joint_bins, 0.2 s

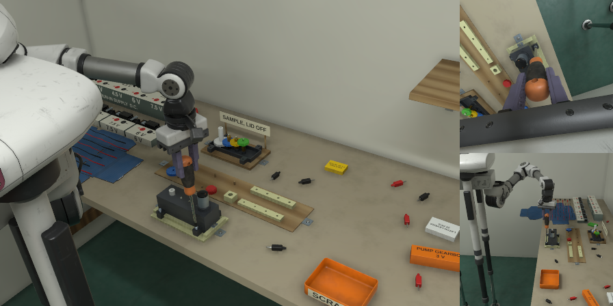R joints -59 111 80 132 67 83 -144, 572 -70 206, -1 -1 -100, -94 33 0, 31. Torso joints 642. Camera -229 -677 892, 72 44 -55, 49 -87 -6

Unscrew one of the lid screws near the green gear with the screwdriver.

128 128 128 128 128 128 128 50 128
